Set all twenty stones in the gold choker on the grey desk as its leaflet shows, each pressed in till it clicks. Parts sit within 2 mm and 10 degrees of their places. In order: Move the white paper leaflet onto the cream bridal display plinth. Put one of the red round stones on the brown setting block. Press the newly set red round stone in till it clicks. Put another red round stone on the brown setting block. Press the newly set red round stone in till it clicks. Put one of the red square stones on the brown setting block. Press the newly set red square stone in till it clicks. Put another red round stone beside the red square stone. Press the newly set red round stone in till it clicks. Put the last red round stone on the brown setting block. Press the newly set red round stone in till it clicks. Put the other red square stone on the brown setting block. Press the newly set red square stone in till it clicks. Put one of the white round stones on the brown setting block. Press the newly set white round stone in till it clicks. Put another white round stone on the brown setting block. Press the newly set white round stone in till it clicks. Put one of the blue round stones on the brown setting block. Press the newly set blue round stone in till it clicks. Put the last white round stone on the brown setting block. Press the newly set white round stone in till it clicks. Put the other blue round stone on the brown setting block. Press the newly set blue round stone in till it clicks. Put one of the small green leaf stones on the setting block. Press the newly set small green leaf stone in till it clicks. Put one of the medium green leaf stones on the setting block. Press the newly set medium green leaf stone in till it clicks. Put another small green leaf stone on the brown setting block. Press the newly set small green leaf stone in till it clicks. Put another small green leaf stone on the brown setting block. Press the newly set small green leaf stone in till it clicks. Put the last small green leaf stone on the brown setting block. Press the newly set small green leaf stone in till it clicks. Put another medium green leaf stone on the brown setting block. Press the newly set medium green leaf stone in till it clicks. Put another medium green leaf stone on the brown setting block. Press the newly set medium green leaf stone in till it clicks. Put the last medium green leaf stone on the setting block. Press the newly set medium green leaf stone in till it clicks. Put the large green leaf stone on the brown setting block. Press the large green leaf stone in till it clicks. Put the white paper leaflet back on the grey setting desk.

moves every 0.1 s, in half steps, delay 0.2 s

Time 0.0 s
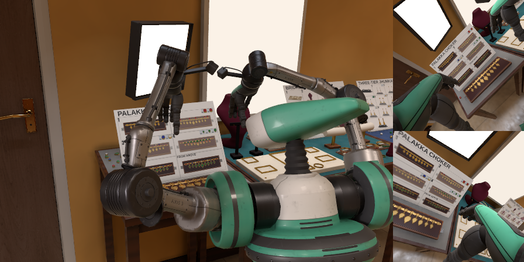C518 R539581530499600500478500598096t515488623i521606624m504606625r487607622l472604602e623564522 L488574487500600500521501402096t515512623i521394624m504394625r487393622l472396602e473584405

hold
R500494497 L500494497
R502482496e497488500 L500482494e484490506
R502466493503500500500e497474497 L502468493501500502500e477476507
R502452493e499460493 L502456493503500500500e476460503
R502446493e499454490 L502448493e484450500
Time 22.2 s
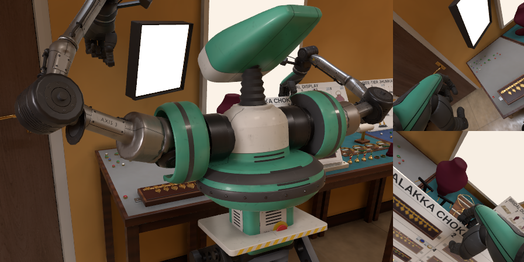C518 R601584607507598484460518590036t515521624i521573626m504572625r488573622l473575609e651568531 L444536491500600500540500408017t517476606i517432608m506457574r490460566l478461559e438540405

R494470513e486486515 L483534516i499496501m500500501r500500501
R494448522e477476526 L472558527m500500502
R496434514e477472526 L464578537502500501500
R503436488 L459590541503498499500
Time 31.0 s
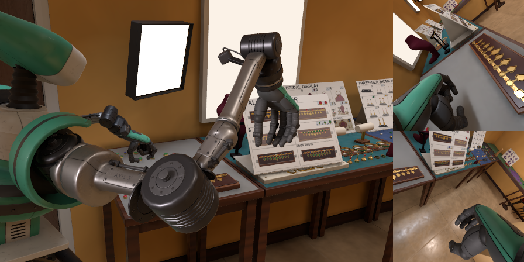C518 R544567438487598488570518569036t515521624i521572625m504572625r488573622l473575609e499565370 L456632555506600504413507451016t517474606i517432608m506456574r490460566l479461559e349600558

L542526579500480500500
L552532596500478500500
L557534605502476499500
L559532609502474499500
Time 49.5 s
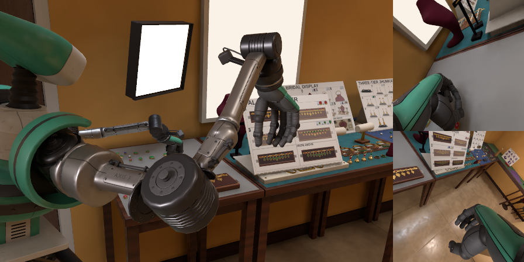C518 R544567438487598488570518569036t515521624i521572625m504572625r488573622l473575609e499565369 L485646589504600506448507415000t517460606i519449608m506457571r490460563l478461557e385606553

L500500513500494500500
L499502528500486500500
L498502560500472500500
L496502586502458499500
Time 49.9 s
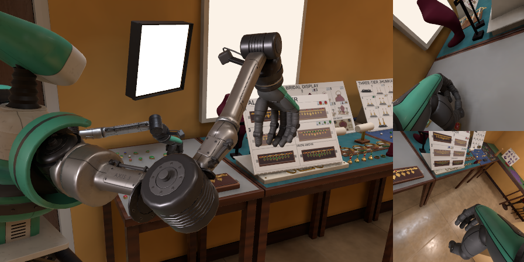C518 R544566438488598488570518569036t515521624i521572625m504572625r488573622l473575609e499565369 L485646591503600506451507413000t517460606i519449608m506457569r490459561l478460555e387606552

L499500602502452499500
L499500602502452499500t501499499
L499500580502462499500
L498500550503474500500
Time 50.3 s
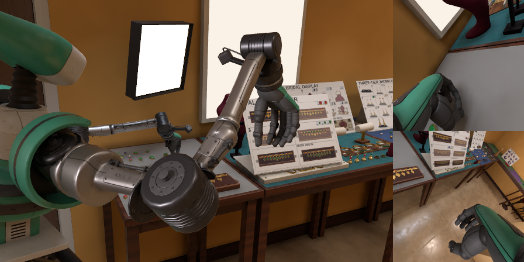C518 R544567438488598488570518569036t515521624i521572625m504572625r488573622l473575609e499565369 L484647608502600506476507403000t517460606i519449608m506457568r490459561l478460555e395602551

L498498524503486500500
L499498508
hold
hold
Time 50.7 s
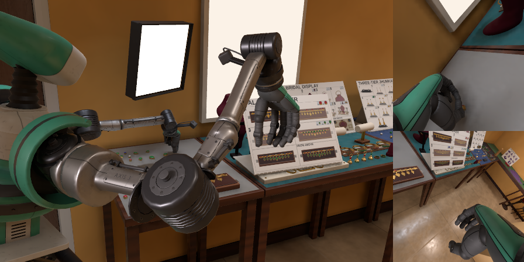C518 R544567438488598488570518569036t515521624i521572625m504572625r488573622l473575609e499565369 L484647618501600507492507401000t518461606i519449608m506457568r490459561l478460555e407594546

L497506502
L495514504
L497514502
L500508500
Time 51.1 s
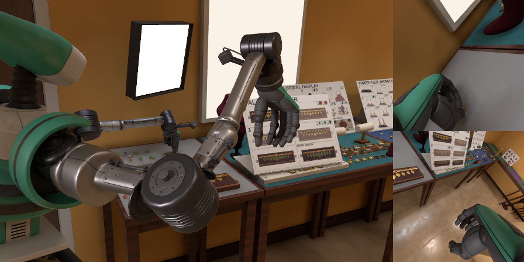C518 R544567438487598488570518569036t515521624i521572625m504572625r488573622l473575609e499565369 L483648618501600507492508401000t518461606i519449608m506457568r490459561l478460555e407594546

L499504496t500499499i501501499
L497502492
L498500491
L498498491
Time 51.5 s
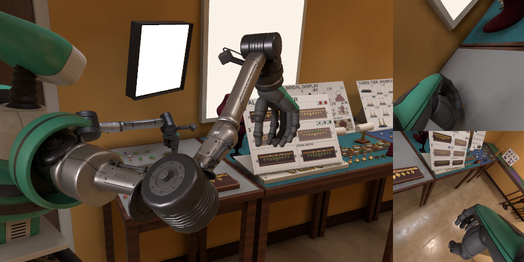C518 R544567438487598488570518569036t515521624i521572625m504572625r488573622l473575609e499565369 L483650617501600508492508401000t518461606i520449607m506457568r490459561l478460555e406596546

L500498490
L497500490
L498500491i500502499
L498500491
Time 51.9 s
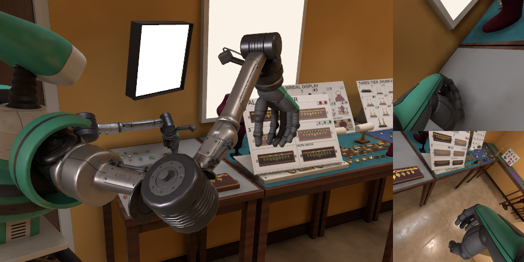C518 R544567438487598488570518569036t515521624i521572625m504572625r488573622l473575609e499565369 L483650615501600508492508401000t518461606i520449607m506457568r490459561l478460555e404598547

L500498490
L499498488
L498500491t500498499m500499500
L498500491
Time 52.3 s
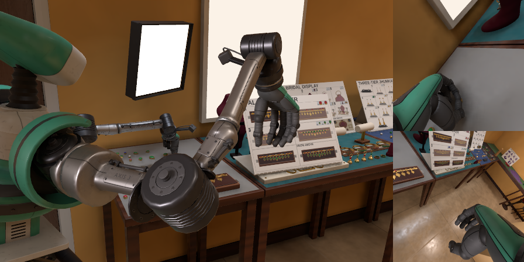C518 R544567438487598488570518569036t515521624i521572625m504572625r488573622l473575609e499565369 L483650614501600508492508401000t518461606i520449607m506457568r490459561l478460555e403599547

L498494494
L500488497t500498500
L503484500
L504486499
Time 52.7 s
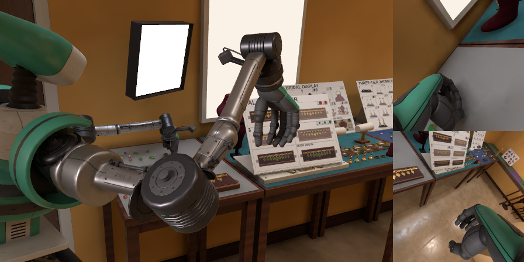C518 R544567438487598488570518569036t515521624i521572625m504572625r488573622l473575609e499565369 L483649612501600508492508401000t517461605i520449607m506456568r490459561l478460555e402600548

L502490499
hold
hold
L500500500
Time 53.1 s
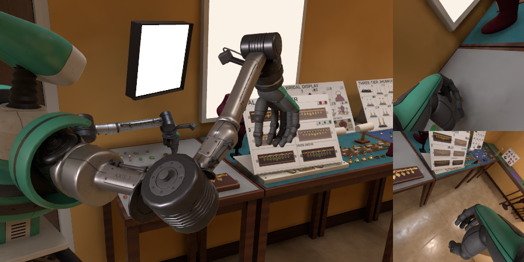C518 R544567438487598488570518569036t515521624i521572625m504572625r488573622l473575609e499565369 L483647612501600508492508401000t517460606i520449607m506456568r490459561l478460555e402599548

hold
L501500504
L500500510
L500502513
L499502511
L499504511
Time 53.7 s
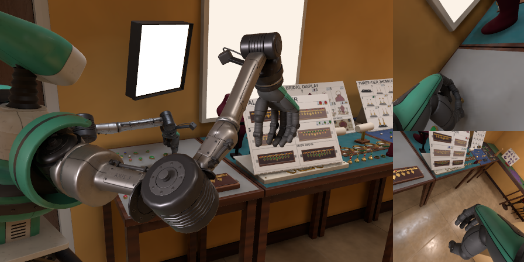C518 R544567438487598488570518569036t515521624i521572625m504572625r488573622l473575609e499565369 L483647613501600507492508401000t517460606i520449607m506456568r490459561l478460555e403598547

L500504510
L500504510
L500502510
L499502508t500499499
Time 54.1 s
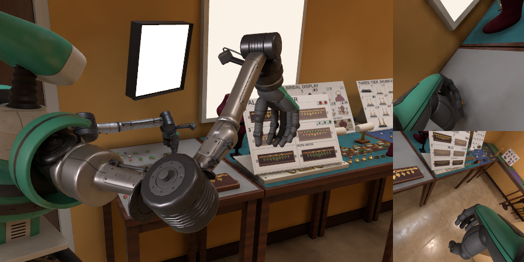C518 R544567438487598488570518569036t515521624i521572625m504572625r488573622l473575609e499565369 L483648616501600507492507401000t517460606i520449607m506456568r490459561l478460555e405597547

L499502506i500501499
L501502502
L500502500
L500502500
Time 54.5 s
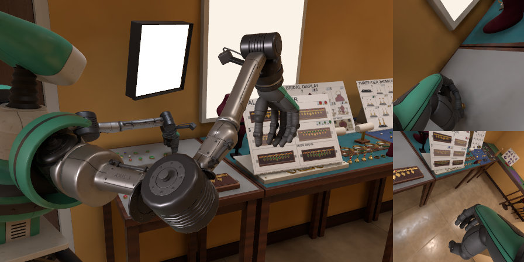C518 R544567438487598488570518569036t515521624i521572625m504572625r488573622l473575609e499565369 L483649617501600507492507401000t517461606i520449607m506456568r490459561l478460555e406596546

hold
L500502500
Li500502499
L499502498
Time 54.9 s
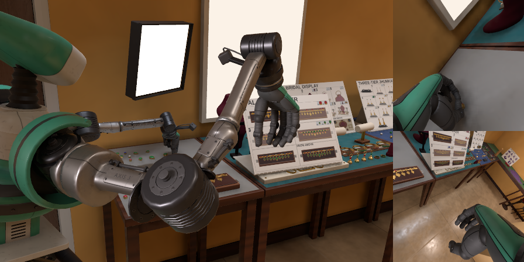C518 R544567438487598488570518569036t515521624i521572625m504572625r488573622l473575609e499565369 L483649617501600508492508401000t517460606i520449607m506456568r490459561l478460555e406596546

hold
L500502500
L500502500
L500502500
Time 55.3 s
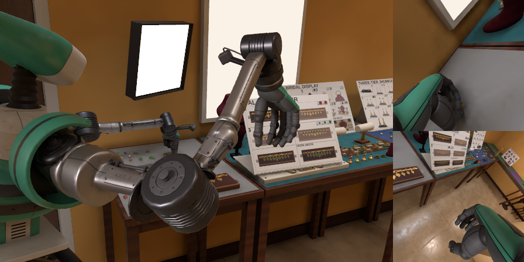C518 R544567438487598488570518569036t515521624i521572625m504572625r488573622l473575609e499565369 L483650617501600508492508401000t517461606i519449607m506456568r490459561l478460555e406596546

hold
L500502500
hold
hold
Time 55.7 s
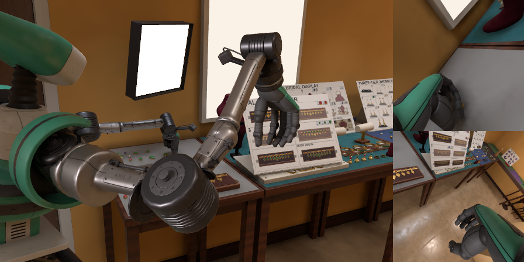C518 R544567438487598488570518569036t515521624i521572625m504572625r488573622l473575609e499565369 L483650617501600508492508401000t517460605i519449607m506456568r490459561l478460555e406596546

L498500501
hold
hold
hold
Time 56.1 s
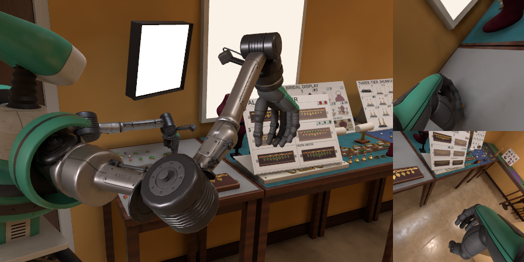C518 R544567438487598488570518569036t515521624i521572625m504572625r488573622l473575609e499565369 L483650617501600508492508401000t517460605i519449607m506456568r490459561l478460555e406596546

hold
hold
L499500498
L499502496
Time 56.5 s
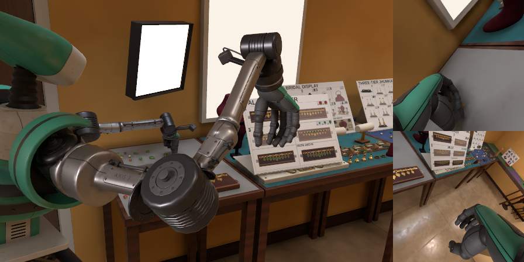C518 R544567438487598488570518569036t515521624i521572625m504572625r488573622l473575609e499565369 L483650617501600508492508401000t517460605i519449607m506456568r490459561l478460555e406596546

L498502494
L498502494
L498502494
L498502491t501497499i501504498m500500499r500500499l501500499
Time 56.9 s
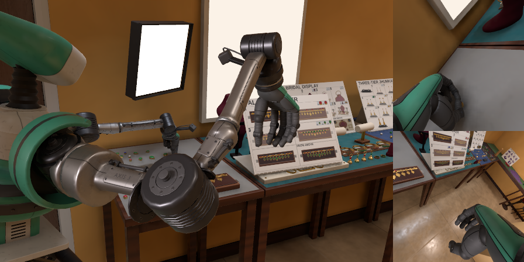C518 R544567438487598488570518569036t515521624i521572625m504572625r488573622l473575609e499565369 L483650616501600508492508401000t517460605i519449607m506456568r490459561l478460555e405597546

L498502491t501496499m500500497r500499498l501499498
L498502491r500500497
L498502491t500497499m500500497r500499498l500499498
L498502491m500500499l500500499
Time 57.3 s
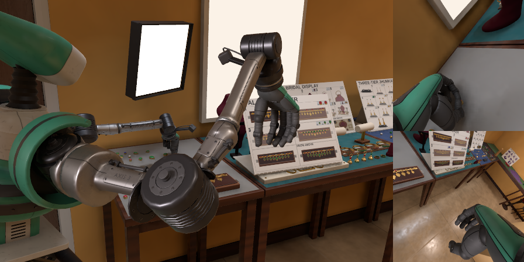C518 R544567438487598488570518569036t515521624i521572625m504572625r488573622l473575609e499565369 L483650615501600508492508401000t518460605i520449607m506456566r490458559l479459553e404598547

L498504494t501496499
L498502494i500505498m500500499r499499499l500500499
Lr499499498
L499500496m500499498
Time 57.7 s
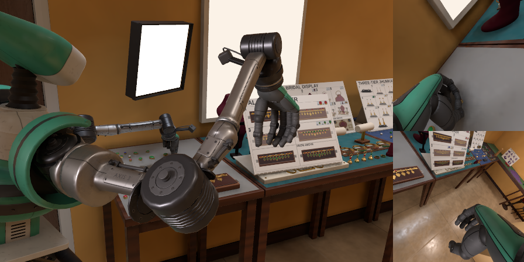C518 R544567438487598488570518569036t515521624i521572625m504572625r488573622l473575609e499565369 L483650613501600508492508401000t517460605i520449607m506456565r490458558l479459552e403599547

L498496497
L499492498
L500486500l500500499
L502484499
